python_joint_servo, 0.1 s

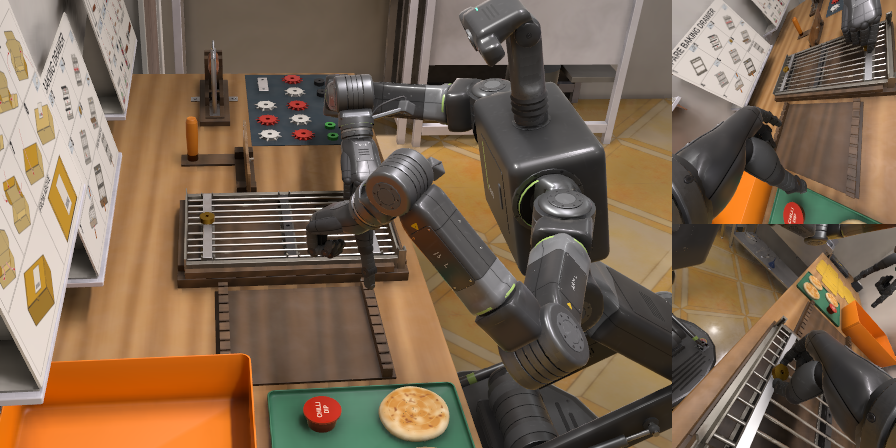R joints 93 31 -59 121 99 -78 -7, 369 1 887, 0 2 -100, -10 99 2, 11, tips 15 29 124, 15 66 125, 7 45 63, -10 43 56, -22 42 51. L joints 99 70 -42 99 107 -97 -13, 467 340 1006, 0 0 -100, -65 76 0, 66, tips 16 8 124, 15 -103 124, 6 -44 74, -10 -40 66, -22 -39 59. Torso joints 131. Base. Camera 639 1454 1803, -12 -83 -54, -99 11 5
right.servo_j([1.622, 0.542, -1.036, 2.118, 1.723, -1.364, -0.116])
right.gripper.move(0.011)
right.move_thumb(0.015, 0.029, 0.124)
right.move_index(0.015, 0.066, 0.125)
right.move_middle(0.007, 0.045, 0.063)
right.move_ring(-0.010, 0.043, 0.056)
right.move_little(-0.022, 0.042, 0.051)
left.servo_j([1.730, 1.216, -0.738, 1.734, 1.865, -1.686, -0.230])
left.gripper.move(0.066)
left.move_thumb(0.016, 0.008, 0.124)
left.move_index(0.015, -0.103, 0.124)
left.move_middle(0.006, -0.044, 0.074)
left.move_ring(-0.010, -0.040, 0.066)
left.move_little(-0.022, -0.039, 0.059)
torso.move(0.131)
base.move(0.000, 0.000, 0.000)

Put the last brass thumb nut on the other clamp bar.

right.gripper.move(0.000)
right.move_thumb(0.016, 0.038, 0.121)
right.move_index(0.016, 0.057, 0.123)
right.move_middle(0.007, 0.044, 0.063)
right.move_ring(-0.010, 0.043, 0.055)
right.move_little(-0.021, 0.041, 0.051)
left.gripper.move(0.071)
left.move_thumb(0.014, 0.012, 0.123)
left.move_index(0.015, -0.106, 0.124)
left.move_middle(0.007, -0.044, 0.074)
